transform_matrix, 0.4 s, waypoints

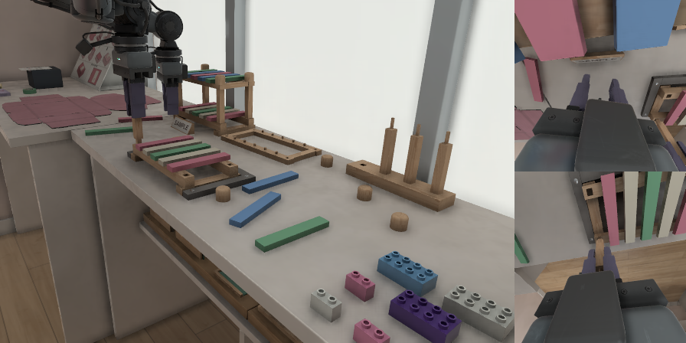R 184 110 110, 0 0 -100, 0 -100 0, 15. L 342 269 66, 0 0 -100, -26 -97 0, 38. Base. Camera -133 -715 308, 58 73 -36, 79 -61 2
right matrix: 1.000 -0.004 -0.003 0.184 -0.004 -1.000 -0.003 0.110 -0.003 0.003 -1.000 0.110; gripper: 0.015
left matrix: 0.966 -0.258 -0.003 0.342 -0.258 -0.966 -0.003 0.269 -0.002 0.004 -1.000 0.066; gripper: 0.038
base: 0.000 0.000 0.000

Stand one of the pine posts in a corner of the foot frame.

right matrix: 1.000 -0.004 -0.002 0.184 -0.004 -1.000 -0.003 0.110 -0.002 0.003 -1.000 0.101; gripper: 0.000
left matrix: 0.967 -0.253 -0.003 0.342 -0.253 -0.967 -0.002 0.269 -0.002 0.003 -1.000 0.066
